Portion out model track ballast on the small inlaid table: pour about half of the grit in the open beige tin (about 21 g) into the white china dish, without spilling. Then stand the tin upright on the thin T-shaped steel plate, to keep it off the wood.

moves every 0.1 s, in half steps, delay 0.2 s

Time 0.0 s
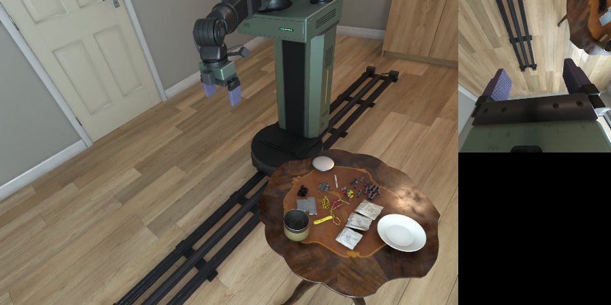C542 R478607425500600500573500432094e487558448

hold
B505500500
B516500500
B531499500
B545498500
B553499500
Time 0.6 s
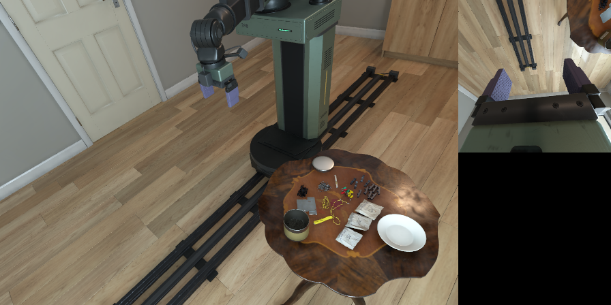C542 R475607422500600500573500432094e485558446

B555499501
B552498501
B545499500
B533500500
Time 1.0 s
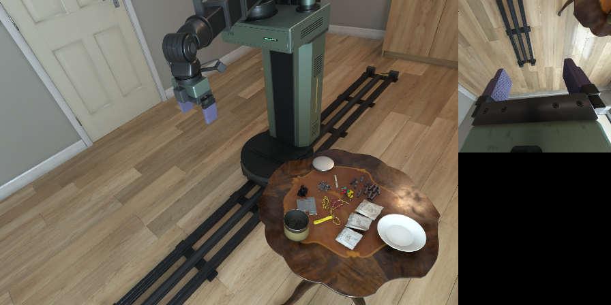C542 R459607405500600500573500432094e470558431

B517499500
hold
hold
hold
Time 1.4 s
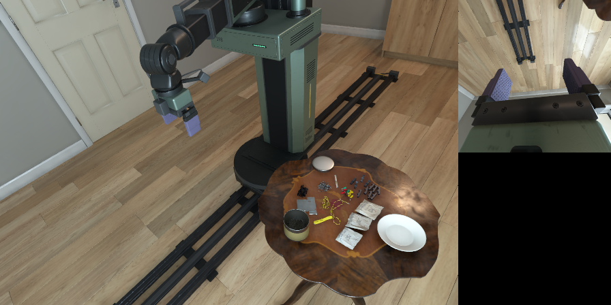C542 R449607396500600500573500432094e459558420

hold
hold
hold
R503500498499502498500
R514500488499506491500
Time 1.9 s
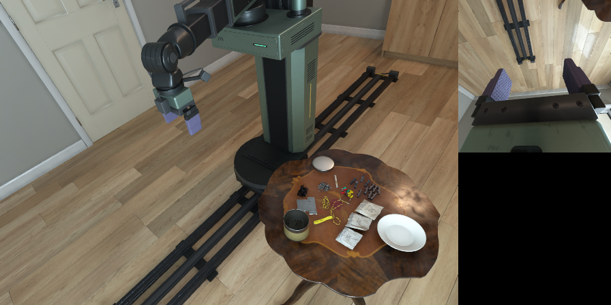C542 R450607397500600500573500432094e460558420

R535498470498514480500
R561494452497522468500
R586486434499530454500
R604474422505534441500
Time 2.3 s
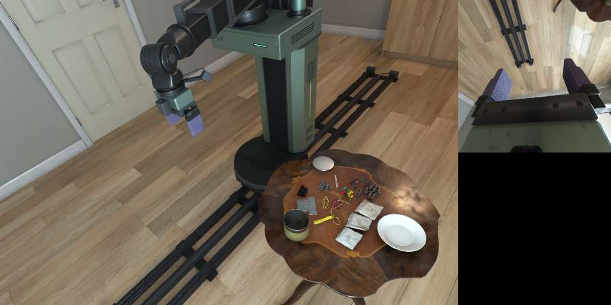C542 R454607394508600498569494428094e459558418

R615458414510536431500
R623438411519536426500
R621422415525532421500
R611408422531524422500
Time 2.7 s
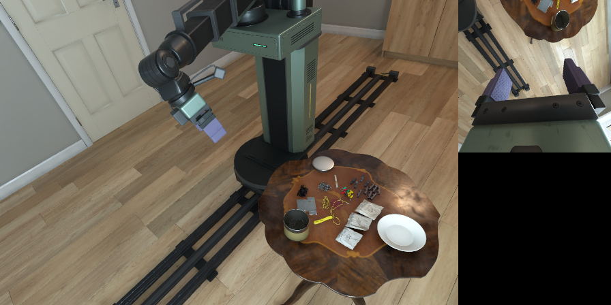C542 R476602377546588495541473413094e461558403

R596402432534514427500
R577404443534506434500
R558412454532502445500
R542428466528498456500
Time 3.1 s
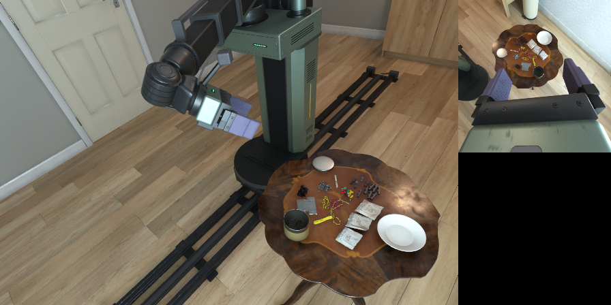C542 R500583360586551499510481402094e465558385

R525448477518498470500
R512470489509498481500
R505486497
hold
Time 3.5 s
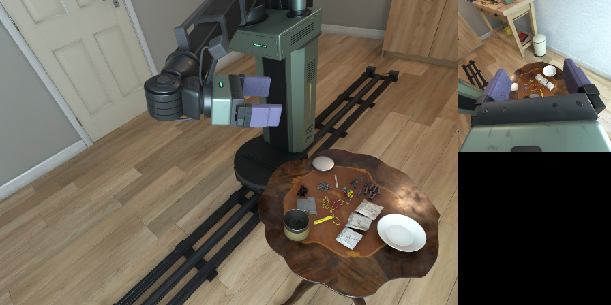C542 R510569352598521506507499400094e468558373

hold
hold
R500502500
R500508500e500508500
R500516500e500518500
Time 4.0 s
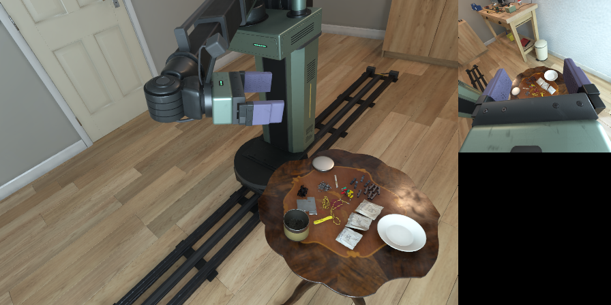C542 R511567352598517507507500400094e468558373

R500524500e500524500
R500530500e500530500
R500536500e500536500
R499544498e500540500
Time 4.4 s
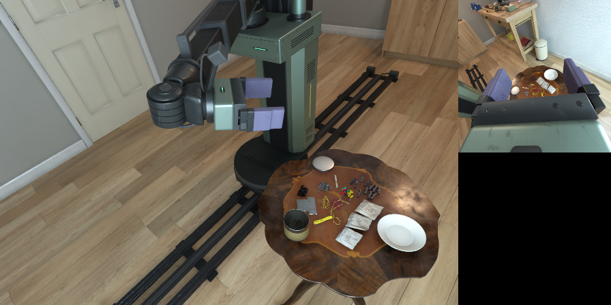C542 R511571352598517507507500400094e468562373

R500550500e500542500
R500556500e500544500
R500554500e500542500
R500552500e500542500
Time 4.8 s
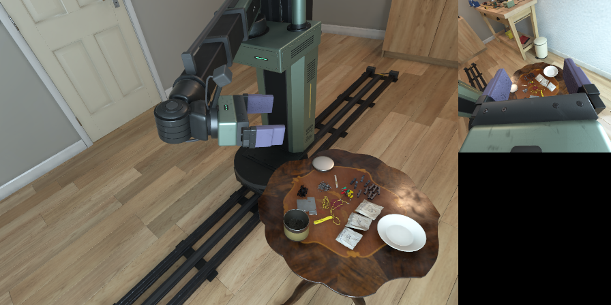C542 R511581352598518507507500400094e468571373

R500550500e500542500
R500550500e500542500
R500550500e500542500
R500548500e500542500
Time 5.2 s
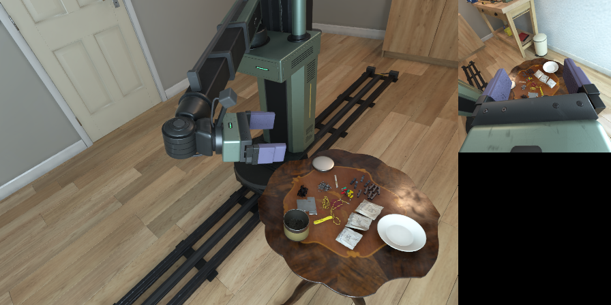C542 R511591352598519507507500400094e468581373

R500548500e500542500
R500550500e500542500
R500550500e500542500
R500550500e500542500
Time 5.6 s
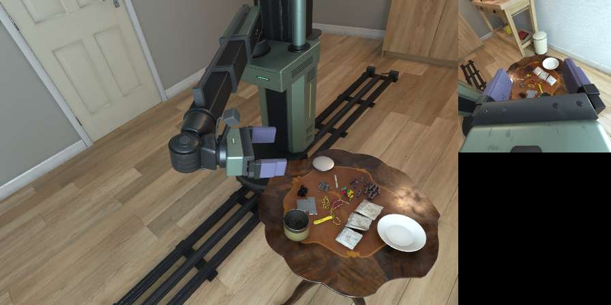C542 R511601352598519507507500400094e468591373

R500550500e500542500
R500550500e500542500
R500548500e500542500
R500548500e500542500
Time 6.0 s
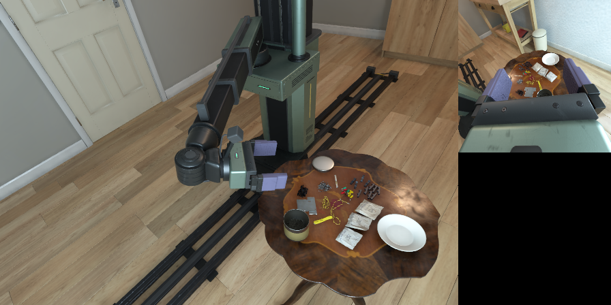C542 R511611352598519507507500400094e468601373

R500548500e500542500
R500552500e500542500
R500552500e500542500
R500548500e500542500
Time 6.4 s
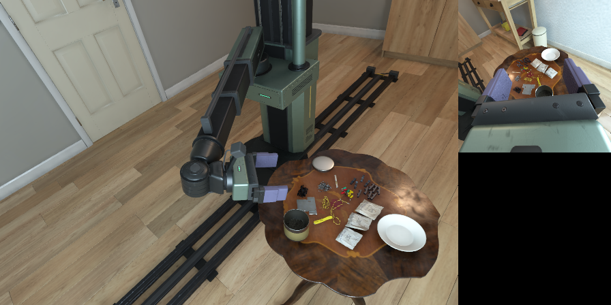C542 R511621352598519507507500400094e468611373

R500550500e500542500
R500548500e500542500
R500548500e500542500
R500550500e500542500
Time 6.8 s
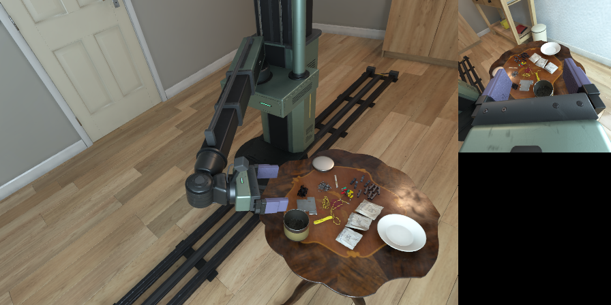C542 R511631352598519507507500400094e468621373

R500550500e500542500
R500548500e500542500
R500548500e500542500
R500548500e500542500
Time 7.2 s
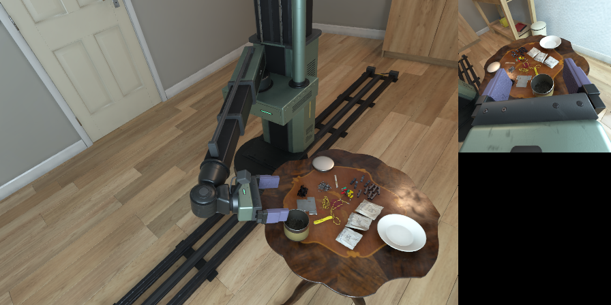C542 R511641352598519507507500400094e468631373

R500542500e500542500
R500536500e497542500
R500526500e499530498
R500516500e500518500
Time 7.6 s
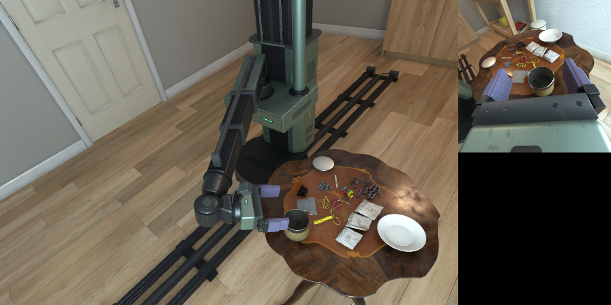C542 R511651352598518507507500400094e468641373

R500508500e500508500
hold
hold
R513518501501500512500
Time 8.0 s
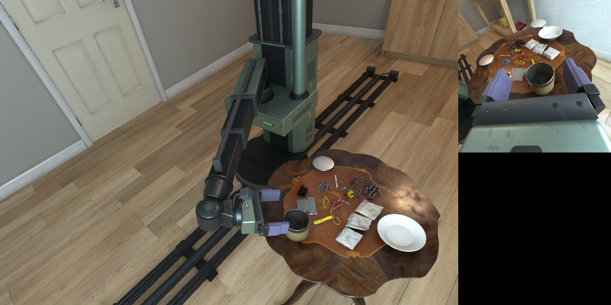C542 R511654352598517507507500400094e468645373

R528538498499500523500
R535548497498500528500
R533552499498500531500
R529552499497500534500
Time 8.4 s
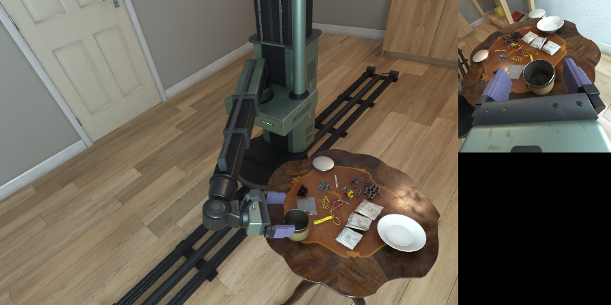C542 R515659351596528507507500400094e472645372

R526550502498500531500
R518538502498500526500
R510526500500500517500
R502514499499500508500
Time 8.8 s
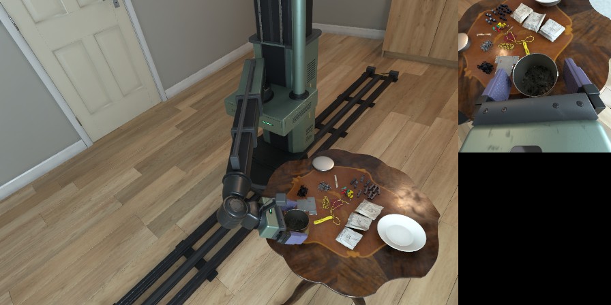C542 R521670352587550507507500400094e481645373

R500504500500500503500
hold
R500500500500500500469
hold
hold
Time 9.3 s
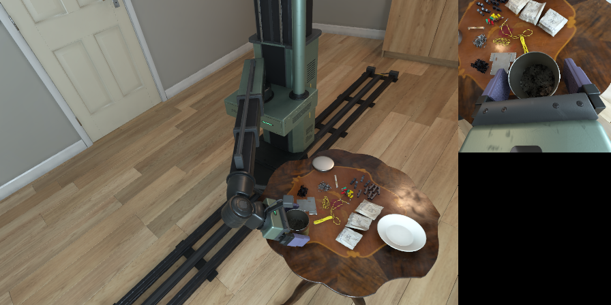C542 R522672351583555506507500400094e484645373

hold
hold
hold
hold
hold
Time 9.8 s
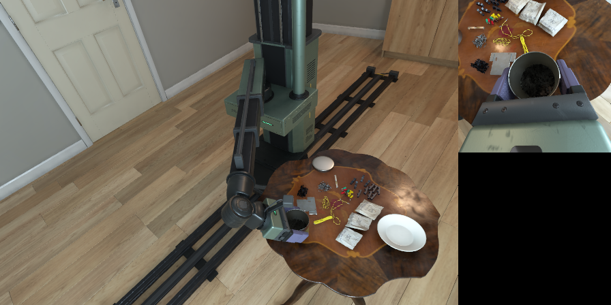C542 R521672351583555506507500400068e484645373

R500500500500500500493
R500500500500500500504
hold
hold
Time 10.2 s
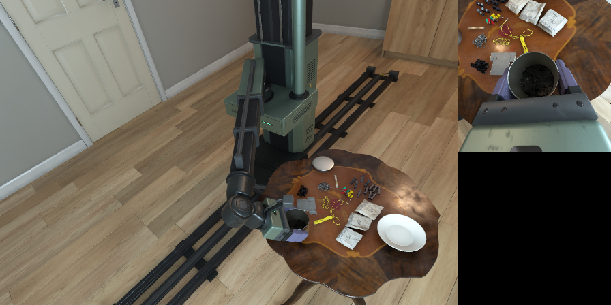C542 R521672351583555506507500400068e484645373

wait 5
R503500500
hold
hold
hold
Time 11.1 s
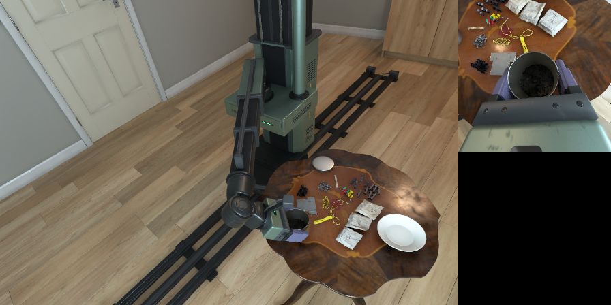C542 R522672351583555506507500400068e484645373

R500498500
R500488500e500488500
R500472500e500472500
R500456500e498462501
R500448500e497456500
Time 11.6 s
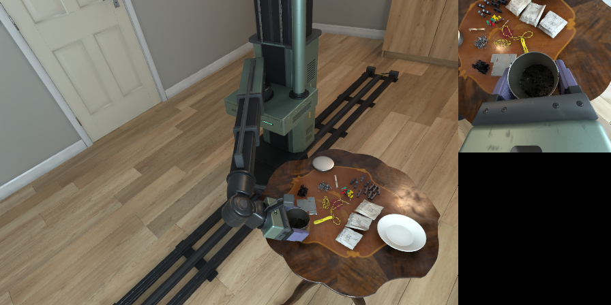C542 R522670351583555506507500400068e484644373

R498442501e496456501
R500448500e497456500
R500450500e500458500
R500450500e500458500
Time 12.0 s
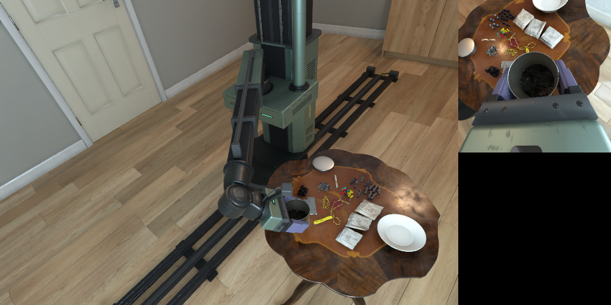C542 R522660352584553506507500400068e484635373

R500450500e500458500
R500450500e500458500
R500450500e500458500
R500452500e500458500
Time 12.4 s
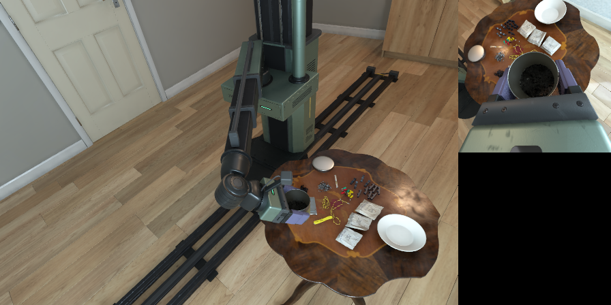C542 R522650351584553506507500400068e484625373

R500460500e503458500
R500474500e503470500
hold
hold
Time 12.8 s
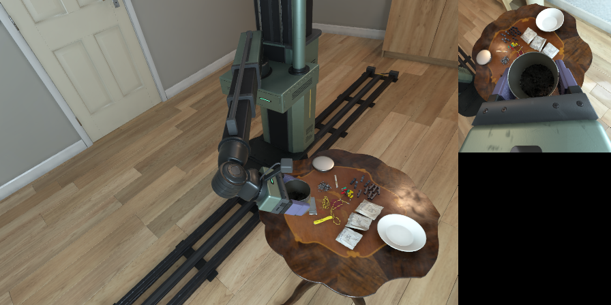C542 R522641351584555506507500400068e484615373

hold
hold
R504512499499500508500
R510524497498500518500
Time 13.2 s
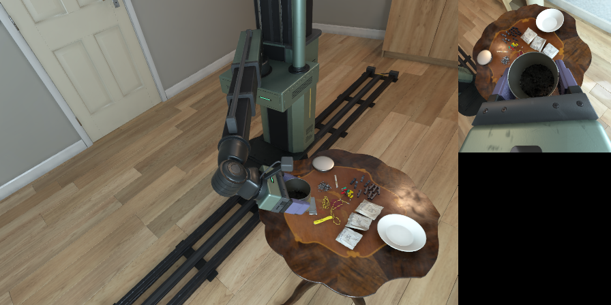C542 R522640351583555506507500400068e484614373

R520536493497500527500
R525542490498498531500
R532542490497498534500
R536538489498500536500
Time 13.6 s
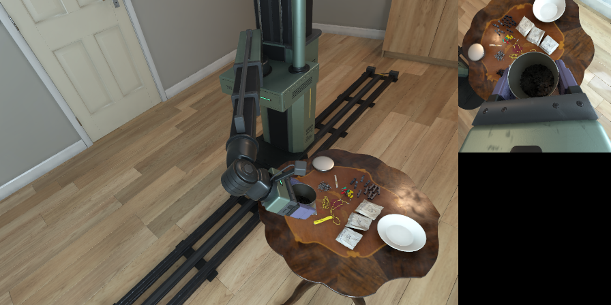C542 R525646350574567506508500400068e489614373

R544534489498500536500
R545532488495498535500
R548530488495498535500
R552526488497498534500
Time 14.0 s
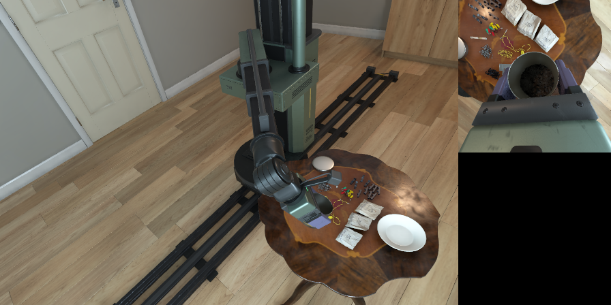C542 R534655348553584505509500400068e505613371

R554522486497498534500
R554518486496500532500
R555514488496500532500
R555512488497498534500
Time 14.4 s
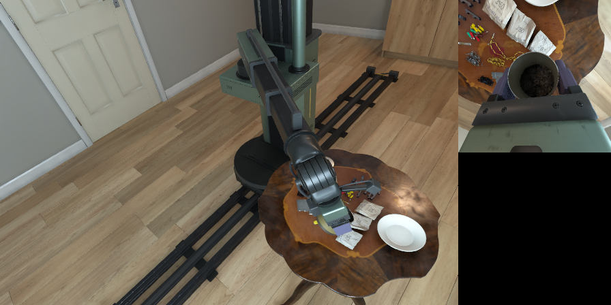C542 R545660345529596503510500401068e525613368

R554508486497498534500
R552504487496498532500
R551500489494498533500
R549496490495498535500
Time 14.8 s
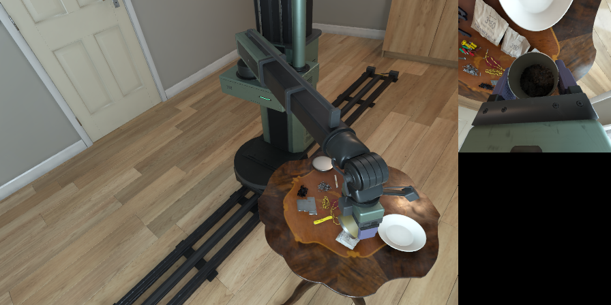C542 R557662342504600501511500401068e546613366

R545492490497498534500
R540488491496500532500
R533486494494500533500
R527482496495498535500
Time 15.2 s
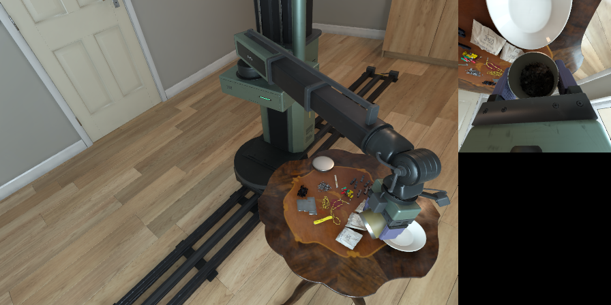C542 R568661340478597497512500401068e567613365

R516476498497498534500
R510474500496500532500
R506478501497500527500
R503484500497500520500
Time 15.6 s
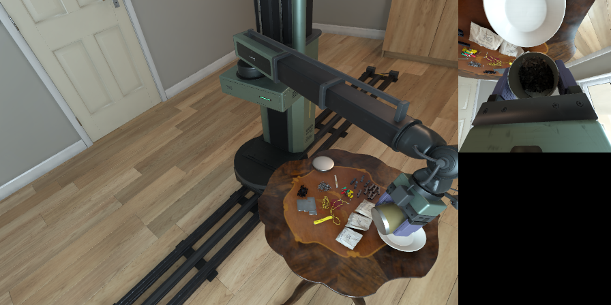C542 R573656339453588494513500401068e583614365

R500490500500500510500
hold
R500500500500500500500
hold
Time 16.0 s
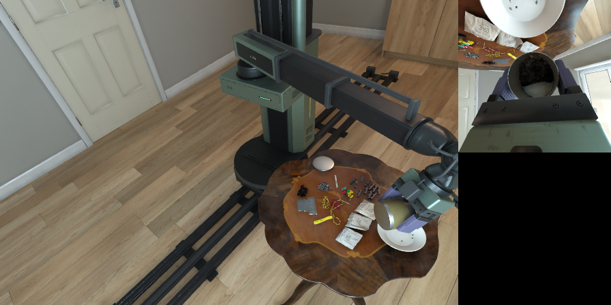C542 R573653339443582493513500401068e590614365

hold
R502504499
R500516500e500516500
R500532500e500532500
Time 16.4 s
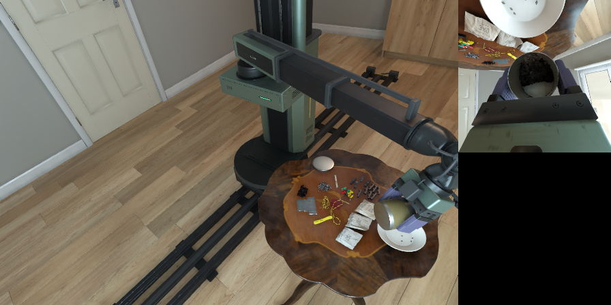C542 R573654339443582492513500401068e590614365

R500544500e497540500
R500548500e499544498
R500542500e500542500
R500528500e502528499
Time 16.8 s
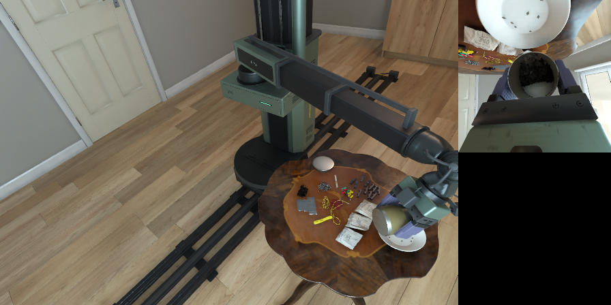C542 R573661339443582492513500401068e590620365

hold
hold
hold
hold
